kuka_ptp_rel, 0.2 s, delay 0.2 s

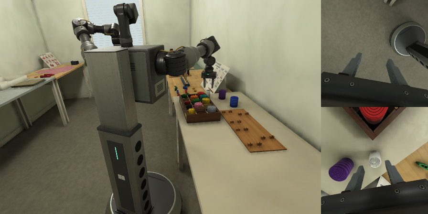R joints 98 17 -125 51 -69 26 -52, 672 -304 97, 0 0 -100, 4 100 0, 52. L joints 142 48 -129 120 -76 29 106, 436 361 293, 0 0 -100, -75 -66 0, 62. Torso joints 714. Base. Camera -768 -589 571, 81 42 -41, 43 -90 -7

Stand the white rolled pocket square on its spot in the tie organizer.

R: PTP_REL {A1 -1.78, A2 -0.60, A3 -0.40, A4 -1.53, A5 1.10, A6 -0.02, A7 -0.21}
L: PTP_REL {A1 -0.03, A2 -0.08, A3 0.03, A4 0.00, A5 0.02, A6 0.01, A7 0.08}
